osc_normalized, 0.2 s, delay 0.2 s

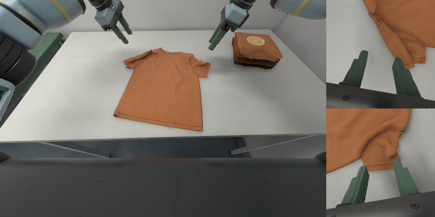R 651 -194 924, 4 26 -97, 96 -26 -3, 40. L 729 156 912, 20 -33 -92, -92 25 -29, 41. Base. Head 0 60. Camera 217 -1 1169, 50 0 -87, 0 -100 0

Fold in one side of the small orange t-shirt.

[0.000, 0.000, 0.000, 0.000, 0.000, 0.000, 0.27, 0.000, 0.000, 0.000, 0.000, 0.000, 0.000, 0.26, -0.019, 0.177, -0.060, 0.000, 0.000]
